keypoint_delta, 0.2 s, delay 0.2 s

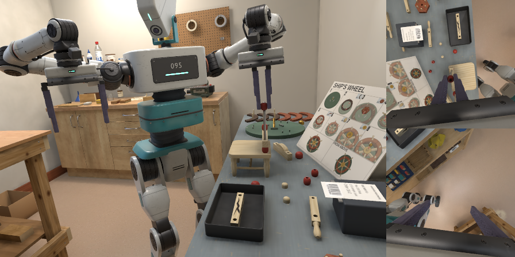R -344 146 729, 0 100 0, -88 0 -48, 128. L 208 149 779, 3 100 -6, -97 5 26, 19. Base. Camera 392, -2 25 97, 100 9 0

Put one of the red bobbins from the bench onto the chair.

R500500500 L504546493511498507475501517 B500500500
